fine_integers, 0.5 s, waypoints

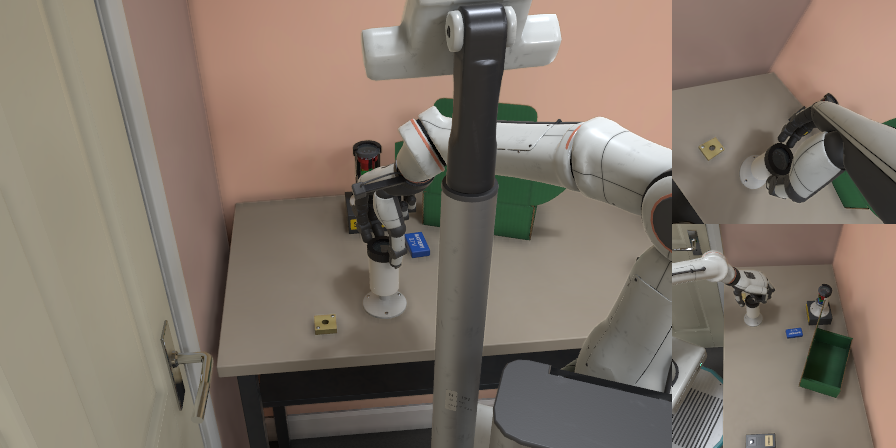R 328 373 140, 1 -2 -100, 71 70 -1, 67, tips 21 22 177, 34 110 178, 9 111 178, -14 57 94, -30 55 85. Base. Camera -612 58 854, 76 33 -56, 36 -93 -5
32779,37349,13985,12093,28820,-302,6708,2095,2218,17679,3373,11008,17755,867,11104,17821,-1387,5666,9353,-3001,5516,8480,0,0,0

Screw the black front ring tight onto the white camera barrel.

32906,37303,13983,3800,31109,-184,6634,2095,2171,17680,3370,11011,17752,865,11115,17820,-1393,5669,9339,-2967,5506,8485,-2,-4,-1
